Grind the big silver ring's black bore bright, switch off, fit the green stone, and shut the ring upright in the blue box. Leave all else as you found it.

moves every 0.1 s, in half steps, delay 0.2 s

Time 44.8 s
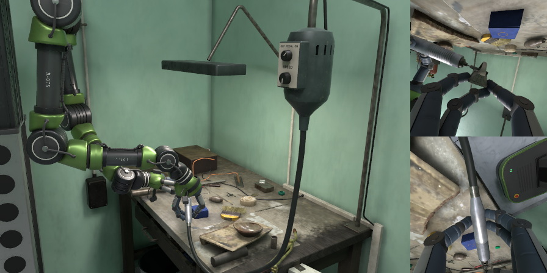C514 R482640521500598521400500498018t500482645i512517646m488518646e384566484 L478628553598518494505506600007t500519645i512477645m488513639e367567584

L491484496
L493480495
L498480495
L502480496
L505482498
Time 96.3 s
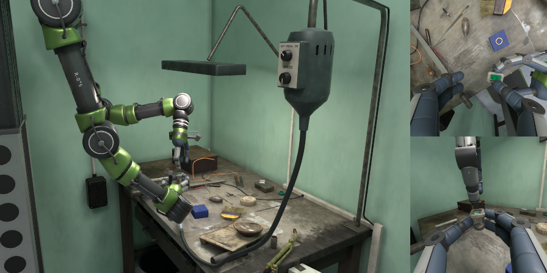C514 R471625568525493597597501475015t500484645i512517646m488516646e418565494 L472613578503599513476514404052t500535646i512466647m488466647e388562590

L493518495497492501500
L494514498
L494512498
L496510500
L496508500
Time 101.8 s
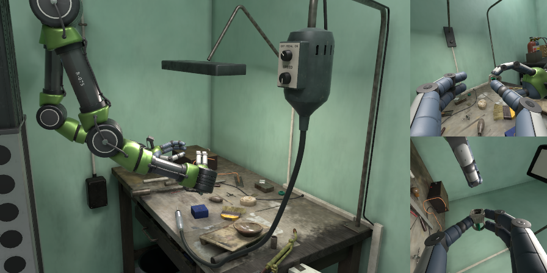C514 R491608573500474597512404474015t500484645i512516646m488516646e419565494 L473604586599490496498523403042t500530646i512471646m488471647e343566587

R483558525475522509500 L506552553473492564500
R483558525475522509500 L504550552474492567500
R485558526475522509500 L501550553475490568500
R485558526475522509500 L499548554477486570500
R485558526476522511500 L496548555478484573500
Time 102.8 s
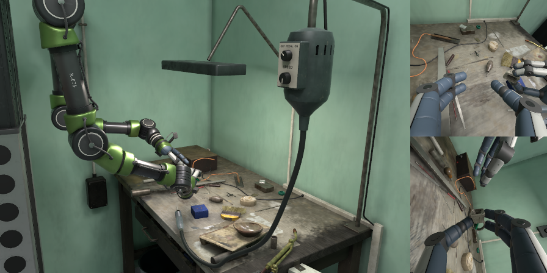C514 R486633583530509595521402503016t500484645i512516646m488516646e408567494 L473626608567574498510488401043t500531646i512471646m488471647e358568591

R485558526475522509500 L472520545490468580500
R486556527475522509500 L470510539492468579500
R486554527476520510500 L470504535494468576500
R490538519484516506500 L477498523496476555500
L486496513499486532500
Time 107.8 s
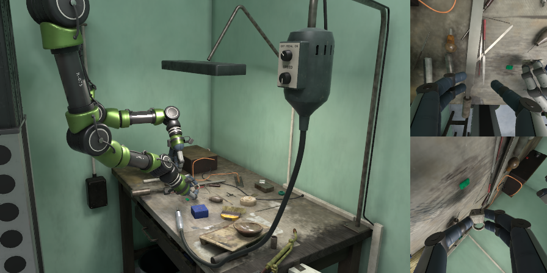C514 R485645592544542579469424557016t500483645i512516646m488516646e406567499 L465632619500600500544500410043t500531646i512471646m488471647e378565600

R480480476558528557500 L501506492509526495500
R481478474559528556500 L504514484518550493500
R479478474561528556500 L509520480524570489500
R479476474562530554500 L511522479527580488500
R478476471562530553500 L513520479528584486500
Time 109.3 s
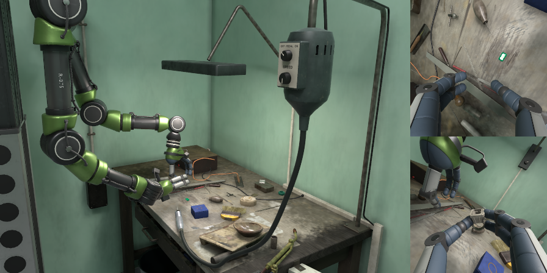C514 R473630575571498570561453437016t500483645i512516646m488516646e392567484 L473639610537592515430538440043t500531646i512471646m488471647e382564596

R483474449564530538500 L514506478521588496500
R488484462547524527500 L512506477520588498500
R493490475 L509508478520588500500
L509508480520586500500
R500498496504502502500 L506508481521586502500
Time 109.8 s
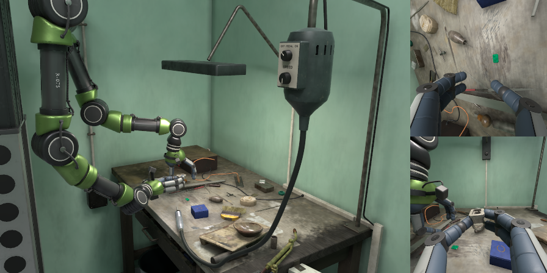C514 R471626566584493553553498415016t500483645i512516646m488516646e390567480 L477641606545589502411545496043t500531646i512471646m488471647e384564594

L503508482521586502500
L502510481522588505500
L501510483521588507500
L500510485522588509500
L499508487522586509500
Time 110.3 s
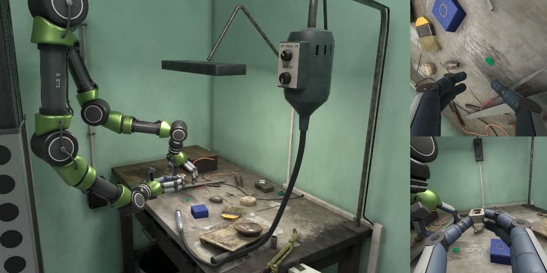C514 R471625565585492552552502415016t500483645i512516646m488516646e390567480 L478643602541590490422541548043t500531646i512471646m488471647e385563593

L498508488522586509500
L498508488524584510500
L498510488523584512500
L498510490525584513500
L499510491524586515500
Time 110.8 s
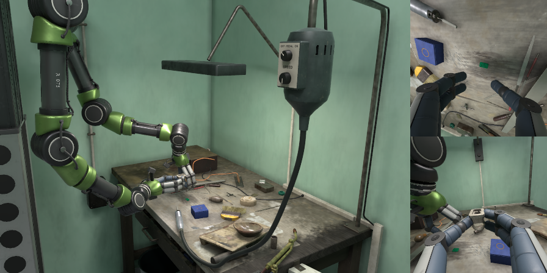C514 R471625565585492552552502415016t500483645i512516646m488516646e390567480 L478645599525595483467525591043t500531646i512471646m488471647e387563591

L499508491526586515500
Rt500530484i500473486 L502508490527584514500
L505506489527584514500
L507506490525578513500
L506504492520558509500
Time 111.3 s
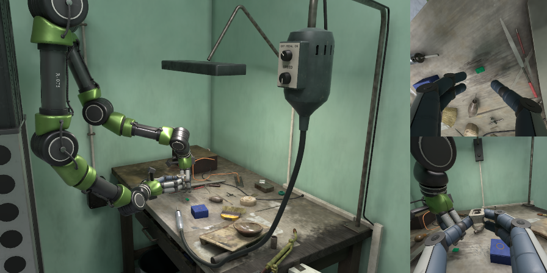C514 R471625565585492552552502415016t500483645i512516646m488516646e390567480 L478647598508599489517509598043t500531646i512471646m488471647e389562590

L503502497
hold
L498498499500504500500
L498498499
hold
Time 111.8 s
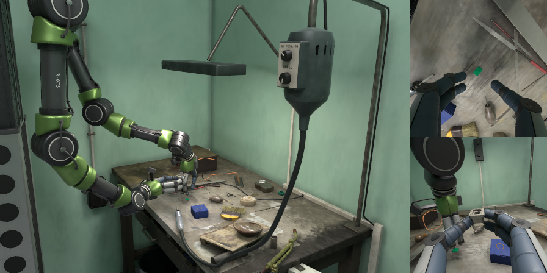C514 R471625565585492552552502415016t500483645i512516646m488516646e390567480 L479648597500600501551499586043t500531646i512471646m488471647e389562588

hold
L496512498500504500500t500494500i500505500m500505500
L497526497500508500500
L495536496500510500500t500494500i500505500m500505500
L496538494500510500500t500496500i500505500m500505500
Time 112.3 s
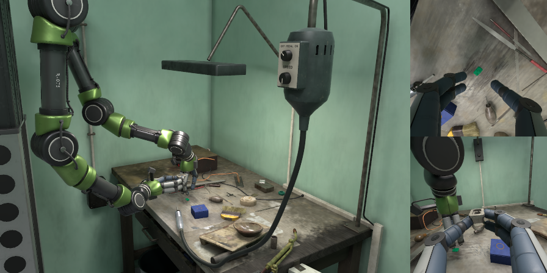C514 R471625565585492552552502415016t500483645i512516646m488516646e390567480 L479649596500600500552500585038t500528646i512473646m488473647e389562588

L495534496500508500500t500497499i500502500m500502500
L496528498t500493498i500504499m500504499
L498522499t500498500i500501500m500501500
L498518499t500497499i500503499m500503499
L498512499t500503501i500500501m500500501
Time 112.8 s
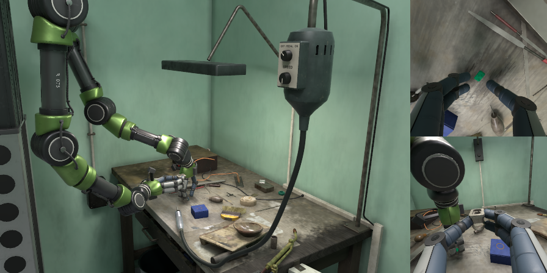C514 R471625565585492552552502415016t500483645i512516646m488516646e390567480 L478656596499600500557500582024t500520645i512478646m488478646e392561588

hold
hold
hold
Lt500496500i500504500m500504500
Li500505500m500505500
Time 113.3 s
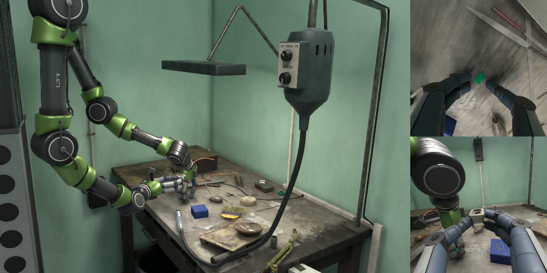C514 R471625565585492552552502415016t500483645i512516646m488516646e390567480 L479658596500600500557500582025t500521645i512479647m488479647e393561588

L497502501t500495500i500505500m500505500
Lt500495500i500505500m500505500
Lt500495500i500505500m500505500
Lt500495500i500505500m500505500
Lt500495500i500505500m500505500
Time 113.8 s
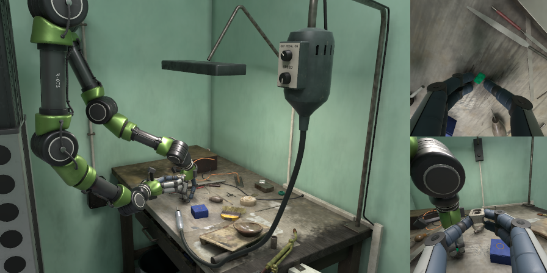C514 R471625565585492552552502415016t500483645i512516646m488516646e390567480 L479658596500600500557500582014t500516645i512485647m488485647e393561588

Lt500495500i500505500m500505500
Lt500495500i500506500m500505500
Lt500501500i500501500m500506500
Lt500498499i500503499m500501499
Lt500494497i500505497m500502498
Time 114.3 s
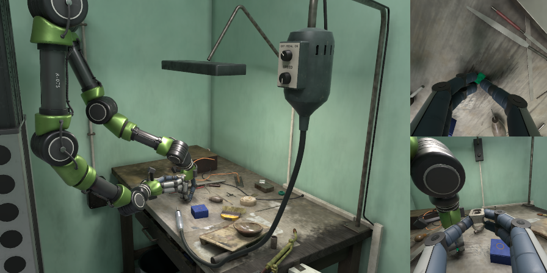C514 R471625565585492552552502415016t500483645i512516646m488516646e390567480 L479658596500600500557500582003t500511646i512489648m488492647e393561588

Li500505498m500502498
Li500505498
hold
L497500501i500506498
L497498501
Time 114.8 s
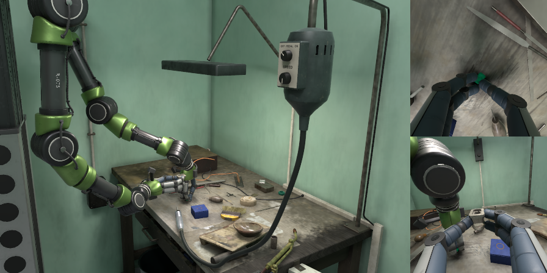C514 R471625565585492552552502415016t500483645i512516646m488516646e390567480 L479658596500600500557500582000t500509645i512489647m488495645e393561588

L497494501
L497488501
L496478498
L496470498499496497500t500497499
L494468499490476493500t500496499m500501500
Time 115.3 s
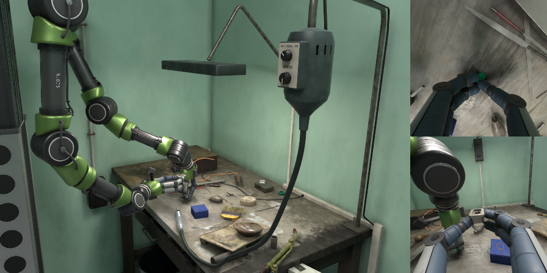C514 R471625565585492552552502415016t500483645i512516646m488516646e390567480 L478657596500600500557500582000t500507644i512492646m488495645e392561588

L489474500481452488500t500495498i500505498
L487478501472432484500m500502499
L490478498469422480500
L494476498469420480500
L500474496470420479500
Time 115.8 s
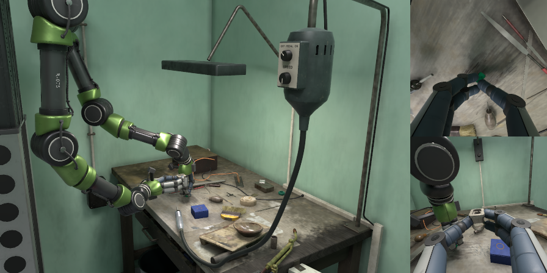C514 R471625565585492552552502415016t500483645i512516646m488516646e390567480 L477652595508599491535506593000t500507644i512491646m488496645e386563589

L502470494470420479500m500501500
L507466494470420479500
L511460494470420479500
L512458492470420479500
L514456493470418479500
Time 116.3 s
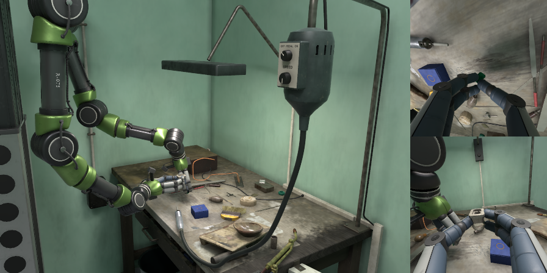C514 R471625565585492552552502415016t500483645i512516646m488516646e390567480 L478646594531593481483525595000t500507644i512491646m488496645e381565590

L517452492470418479500
L517450492470418479500
L515448491470420479500
L515446491470420479500
L514444488469420480500
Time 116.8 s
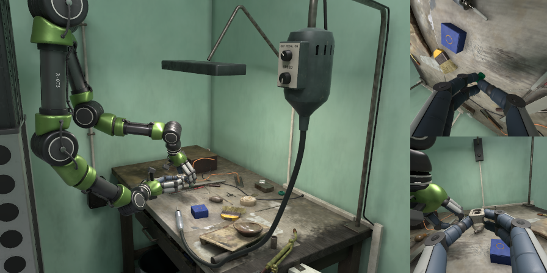C514 R471625565585492552552502415016t500483645i512516646m488516646e390567480 L482637593554583487442548566000t500507644i512491646m488496645e377566591

L512444488467420481500
L510444487467420481500
L506446485466418483500
L503446482467418486500
L498448480466418488500
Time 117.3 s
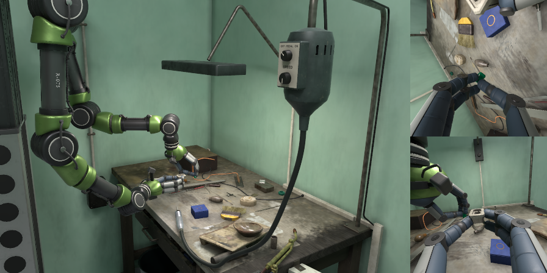C514 R471625565585492552552502415016t500483645i512516646m488516646e390567480 L485626591568574504427566516000t500507644i512491646m488496645e375566590

L497450477466420488500
L490454476465420490500
L488458473463420491500
L482462471461420494500
L479466467460420496500
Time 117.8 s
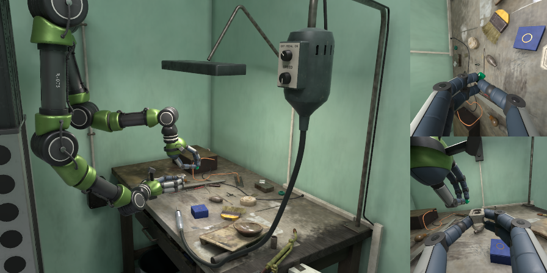C514 R471625565585492552552502415016t500483645i512516646m488516646e390567480 L485616587565571525440569461000t500507644i512491646m488496645e374566589

L476470466461420499500
L476474466461420501500
L472478464460420502500
L471482461459420504500
L471486461459420504500
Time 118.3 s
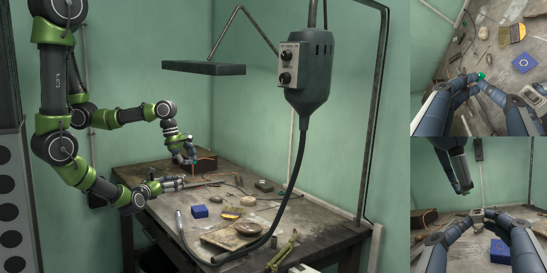C514 R471625565585492552552502415016t500483645i512516646m488516646e390567480 L481610581549579538475554420000t500507644i512491646m488496645e374566588

L471490461458420506500
L473492462458422506500
L474494463457422508500
L476496466459422509500
L479498467459422509500
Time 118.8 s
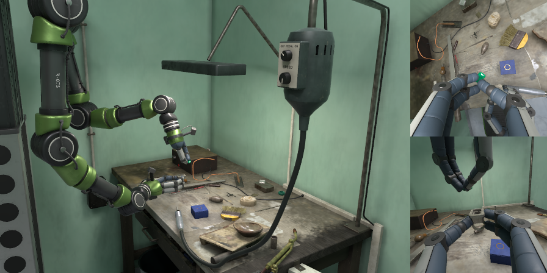C514 R471625565585492552552502415016t500483645i512516646m488516646e390567480 L475608573526590534523529407000t500507644i512491646m488496645e374566588

L483500469459422509500
L488500473457422508500
L494500478457420508500
L498500484460424507500
L500500489471446503500
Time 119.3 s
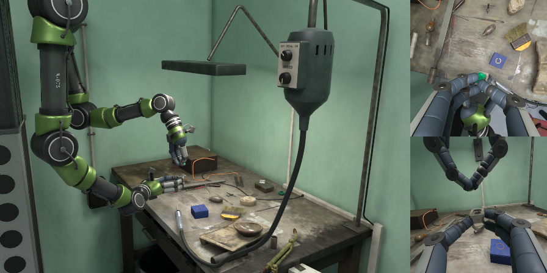C514 R471625565585492552552502415016t500483645i512516646m488516646e390567480 L472608567506599515568507427000t500507644i512491646m488496645e373566588

L499500493484470502500
L499500497494488499500
hold
hold
hold
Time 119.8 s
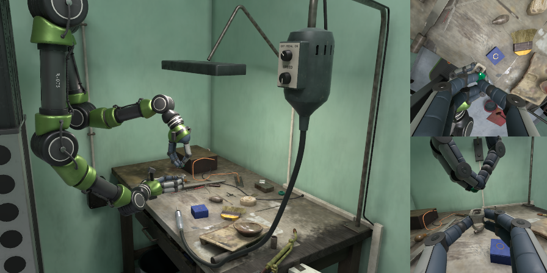C514 R471625565585492552552502415016t500483645i512516646m488516646e390567480 L472608565501600500586499449000t500507644i512491646m488496645e372566589

L497510501496498505500
L499522502494496508500
L498530504491494511500
L498530504492494509500
L498526504
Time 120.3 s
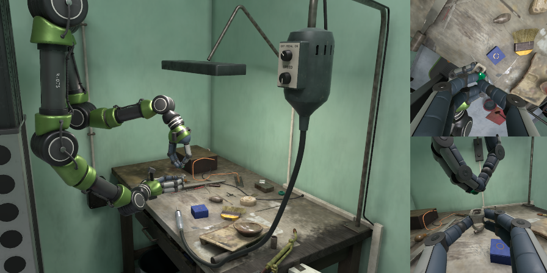C514 R471625565585492552552502415016t500483645i512516646m488516646e390567480 L472610565499600498587500451000t500507644i512491646m488496645e373566589

L497520501
L498512499
hold
L498502499
hold
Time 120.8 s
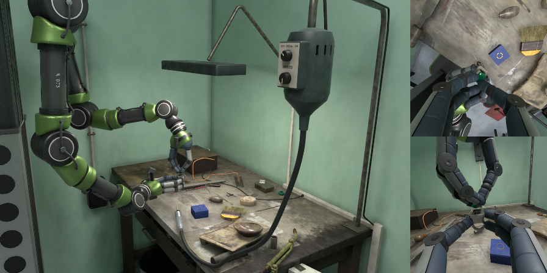C514 R471625565585492552552502415016t500483645i512516646m488516646e390567480 L472615565495600495588502453000t500507644i512491646m488496645e374566589

hold
hold
hold
hold
L496498500
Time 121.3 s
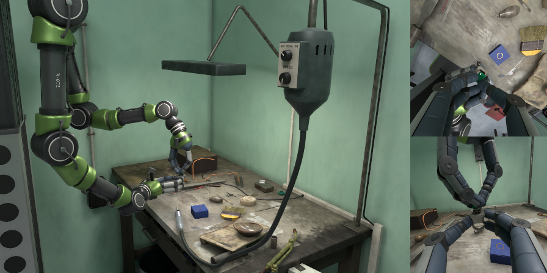C514 R471625565585492552552502415016t500483645i512516646m488516646e390567480 L472615565495600495588502453000t500507644i512491646m488496645e374566589

hold
hold
hold
L497502501
L497504501
